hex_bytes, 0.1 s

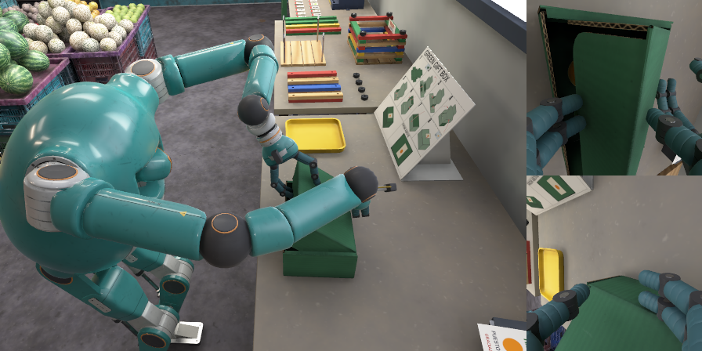R 218 677 750, 19 72 67, 7 67 -74, 48, tips 0 -33 145, 12 32 147, -12 32 147. L 74 646 754, 49 85 -18, 86 -51 -6, 60, tips 0 40 146, 12 -39 146, -12 -36 146. Base. Camera 790, -2 63 78, 100 4 0

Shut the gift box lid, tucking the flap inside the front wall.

8008008008008008009FA8008008008008008008008008008057F18167A27FF810AC48007F27FA800800800800800800800800800
